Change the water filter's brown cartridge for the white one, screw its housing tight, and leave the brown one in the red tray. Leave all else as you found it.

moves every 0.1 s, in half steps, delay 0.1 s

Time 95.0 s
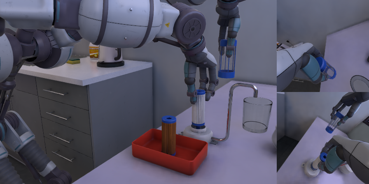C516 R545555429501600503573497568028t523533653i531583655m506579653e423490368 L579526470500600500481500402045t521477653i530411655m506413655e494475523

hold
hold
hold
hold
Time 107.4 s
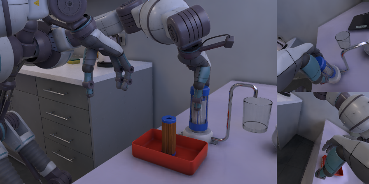C516 R476543416500600500573500569085t521505654i530611655m506611655e359492345 L545558429500600500475500403059t522482653i530402655m506402655e493494504

Lt500497500i500505500m500505500
Lt500496500i500505500m500505500
L500500500500500500500i500505500m500505500
Lt499501500i500501500m500505500
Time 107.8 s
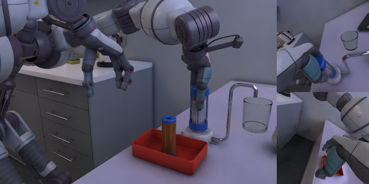C516 R476543416500600500573500569085t521505654i530611655m506611655e359492345 L545558429500600500481500402051t522479653i530407655m506408655e492494503

Lm500505500
L500502500500512500500t500495499i500504499m500501499
L500502500500532500500t501480497i500514497m500506498e519504531
L499500498500560500500t503467493i500522495m500510497e533508560
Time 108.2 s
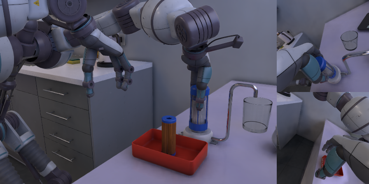C516 R476543416500600500573500569085t521505654i530611655m506611655e359492345 L545558429500600500479500402048t521479653i530408655m506412655e492494503

L502500499498586501500t503463490i499525493m501512496
L500500500497604499500t503464490i499527493m501514496
L500498500497610499500
L500498500498612501500e528474616
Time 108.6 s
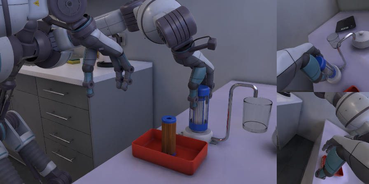C516 R476543416500600500573500569085t521505654i530611655m506611655e359492345 L545558429500600501430500429044t521475653i530409654m505412654e499492519

L499498498498612501500
L497498499497610499500e523500616
L497498499496608500500
L497498499496606502500e519530605
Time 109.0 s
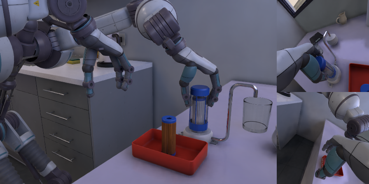C516 R476543416500600500573500569085t521505654i530611655m506611655e359492345 L546559429501600502400500510044t521475653i530409655m505412655e506491548

L498498501496598502500
L498498501496588502500e512538566
L498498501496580502500
L497496499496576502500
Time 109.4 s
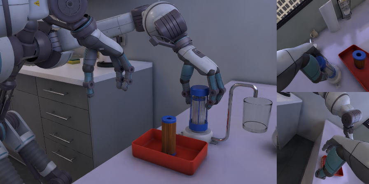C516 R477543416500600500573500569085t521505654i530611655m506611655e359491345 L546559429501600501429499571044t521475653i530409655m505412655e508498561

L498496501498572501500
L498498501499568503500e508548503
L498498501499568503500
L500498500499572503500
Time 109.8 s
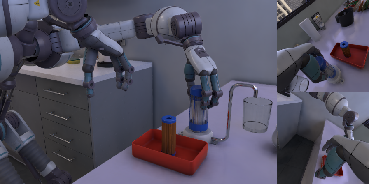C516 R477543416500600500573500569085t521505654i530611655m506611655e359492345 L546559429501600501468499595044t521475653i530409655m505412655e510506563

L500498500499576503500
L498498501499574503500t502478495i499516496m501509497e503542443
L498498501500564500500t500496500i500503500m500502500
L498498501500546500500t500501500i500499500m500499500
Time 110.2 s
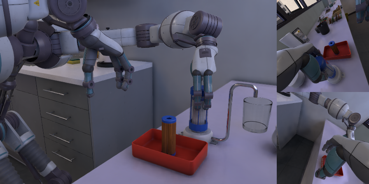C516 R477543416500600500573500569085t521505654i530611655m506611655e359492345 L545559429500600500520500598045t521475653i530409655m505412655e511517556

L498498501500524500500
Lt500500499m500499500
Li500499500m500499500
Lt500503500i500496500m500496500
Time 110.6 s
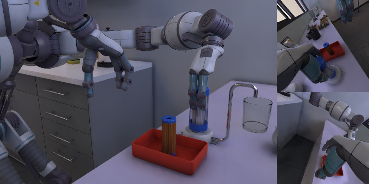C516 R476543416500600500573500569085t521505654i530611655m506611655e359492345 L545559429500600500541500591049t521478653i530407655m505410655e510520549

L500500500500498500500t500506500i500492499m501491499
L500500500500484500500t501508500i500491499m501489499
L501500502500464500500t501508500i500491500m500490499e504484535
L501498502500444500500i500495500m500494500
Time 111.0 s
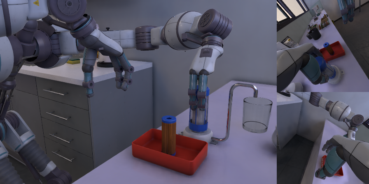C516 R476543416500600500573500569085t521505654i530611655m506611655e359492345 L545559428500600500537500593063t521483653i530400654m506401654e510519551

L499498503500430500500i500499500e499456556
L498498501500426500500
L497498499498426501500
L497500499498428501500e492438523
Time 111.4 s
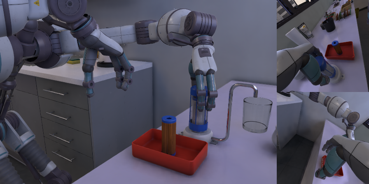C516 R476543416500600500573500569085t521505654i530611655m506611655e359492345 L546559429500600501491499600073t521489653i530395654m506395654e510511561

L499500498499430498500
L497498499499428498500
L497502499500426500500
L499500498502420499500e494474464
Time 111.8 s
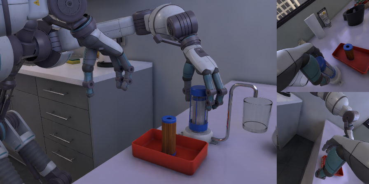C516 R476543416500600500573500569085t521505654i530611655m506611655e359491345 L545559429499600500443499582073t521489653i530395654m506395654e508499563

L499502498502412499500
L499504498502402499500
L501498497502396499500e485470405
L499500498504392498500
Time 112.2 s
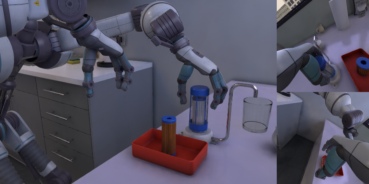C516 R476543416500600500573500569085t521505654i530611655m506611655e359492345 L545559429499600499406499533073t522489653i530395654m506395654e507495553

L499500498504390498500e475484381
L499502498504390500500e468486375
L501500497504390500500t500497500i499502500m500501500
L500500500506390500500t500494500i499505500m500505500e462512375
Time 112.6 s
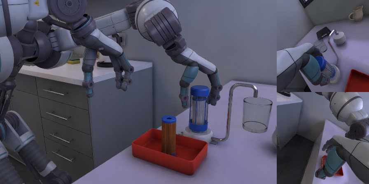C516 R476543416500600500573500569085t521505654i530611655m506611655e359491345 L545559429499600498414498449073t521489653i530396654m506395654e501492525

L498504501504390500500t500494500i500506500e459518383
L497500499504406500500t500495500i500505500m500505500
L497500499504428500500t500496500i500505500m500505500e464512422
L500500500503458501500t500497500i500505500m500505500e471494449
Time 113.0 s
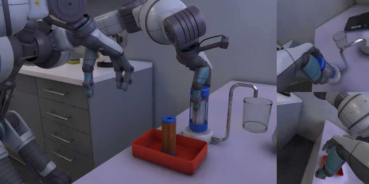C516 R476543416500600500573500569085t521505654i530611655m506611655e359492345 L545559429500600499469499405060t522482653i530402654m506401654e494496506

L500496500502482499500t500497500i500504500m500505500
Lt500497500i500504500m500505500
Lt500496500i500504500m500505500
L500500500500502500500i500499500m500505500
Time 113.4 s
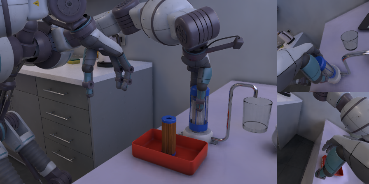C516 R476543416500600500573500569085t521505654i530611655m506611655e359492345 L545559429500600500482500402052t522479653i530407654m506407654e492494502

L500502500500520500500t500501500m500505500e513502521
L500500500500544500500t500497500i500502500m500501500e527508545
L500500500500572500500t501483497i500512498m500505498e536504574
L502500499498594501500t502469493i500521496m500510497
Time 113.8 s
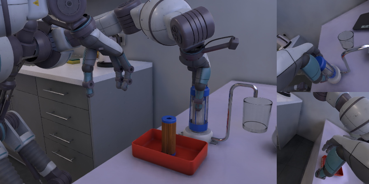C516 R476543416500600500573500569085t521505654i530611655m506611655e359492345 L545558429500600501468501405050t522478653i530406654m506410655e494495507

L500498500498608501500t503464490i500524494m501512496e533466607
L500498500498610501500m501512496
L500498500497610499500t504464490i499525494m501514496e526474617
L500498500498610501500
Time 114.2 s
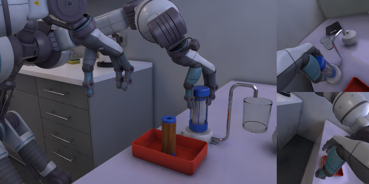C516 R476543416500600500573500569085t521505654i530611655m506611655e359492345 L545559429500600501413500451045t521475653i530409654m506411654e501491527

L497498499496610502500t505464490e523508616
L497498499496610502500
L497498499496602502500e517534601
L498498501496594502500
